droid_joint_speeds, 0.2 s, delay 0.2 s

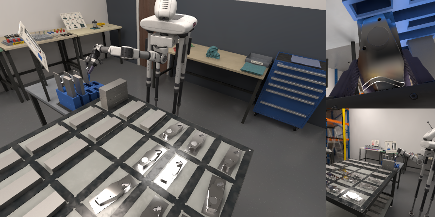R joints 23 107 99 94 117 89 76, 581 -545 145, 68 -18 -71, 26 97 0, 68. Torso joints 676. Base. Camera 1751 502 820, -78 -23 -58, -32 94 6

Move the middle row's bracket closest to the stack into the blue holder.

[0.01, -0.06, 0.07, 0.00, 0.06, -0.04, -0.05, 0.47, 0.000, 0.000, 0.000, 0.00]
